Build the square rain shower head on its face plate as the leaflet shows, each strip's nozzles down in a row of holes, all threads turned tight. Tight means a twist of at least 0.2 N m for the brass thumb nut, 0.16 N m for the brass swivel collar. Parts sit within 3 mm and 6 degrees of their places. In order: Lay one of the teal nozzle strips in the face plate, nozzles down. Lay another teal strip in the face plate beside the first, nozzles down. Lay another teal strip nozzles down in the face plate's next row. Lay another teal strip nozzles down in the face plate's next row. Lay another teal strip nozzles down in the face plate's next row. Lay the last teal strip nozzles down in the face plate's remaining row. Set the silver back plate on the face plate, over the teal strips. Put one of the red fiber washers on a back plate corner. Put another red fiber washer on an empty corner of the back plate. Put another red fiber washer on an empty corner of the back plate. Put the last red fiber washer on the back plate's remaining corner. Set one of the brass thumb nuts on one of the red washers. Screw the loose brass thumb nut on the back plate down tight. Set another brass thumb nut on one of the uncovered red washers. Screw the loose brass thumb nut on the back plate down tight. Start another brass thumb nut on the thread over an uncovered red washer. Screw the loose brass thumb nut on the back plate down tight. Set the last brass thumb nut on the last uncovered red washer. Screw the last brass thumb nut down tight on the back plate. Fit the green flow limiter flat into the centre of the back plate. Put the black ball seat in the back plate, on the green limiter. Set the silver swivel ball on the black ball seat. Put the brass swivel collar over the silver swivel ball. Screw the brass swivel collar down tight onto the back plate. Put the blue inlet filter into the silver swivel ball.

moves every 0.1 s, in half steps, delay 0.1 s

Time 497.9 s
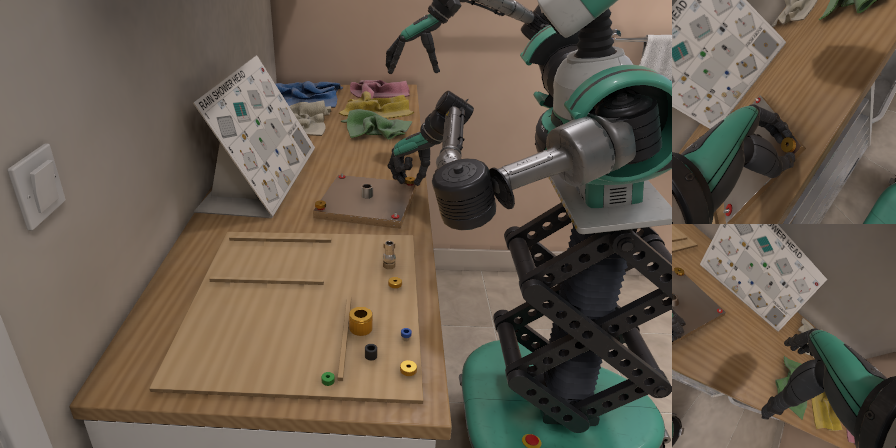C529 R546594627501600500400501510096t515488623i521606624m504606625r487607622l472604602e639576664 L538645567501600500594500466022t515471624i524434625m506434625r490460561l479461555e549608474

L502500501497446501500t501496499i499502499m500501499e490476552
L500498500499536502500t502484494i499507497m500505497r500499499l500499499
L500500496500592500500t503476491i498511496m500509496r500500497l501500497
L500498496502608501500t502478492i499510497l501500497
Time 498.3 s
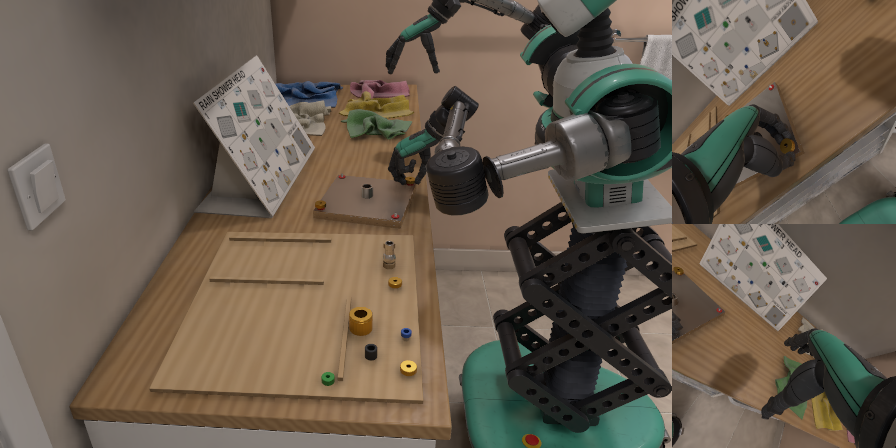C529 R546594628501600499400501510096t515488623i521606624m504606625r487607622l472604602e639576665 L539645567501600499591499459017t516468623i524435625m506436624r490460564l479461558e548604472

L499496497502610501500t501476491i498512496m499510496r500500497l501500498
L501496498502608501500t500478491i498513496r500500497l500500498
L500498500502604501500t500480492m500510496l500500498
L498496499503600499500t500482493i498512496m500509496r500500497l500500498
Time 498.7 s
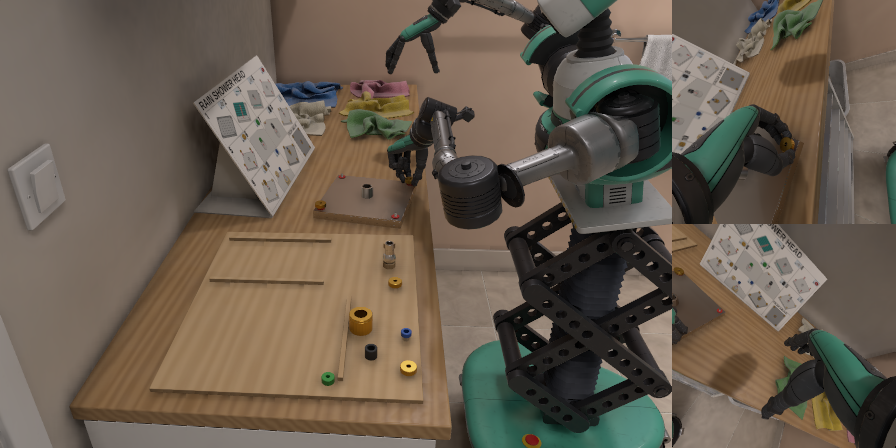C529 R546594628501600500400501510096t515488623i521606624m504606625r487607622l472604602e639576664 L538645567499600499534499406016t516466623i524435625m505436624r490460560l479461555e551601460

L498496499503598499500t500488496i499508498m500506498r500500499
L500498500503598499500t500497499i500502499m500502499r500500501l500500501
L500496500501586498500t500501500i500499500m500499500
L503496499501518498500t500501500i500499500m500499500
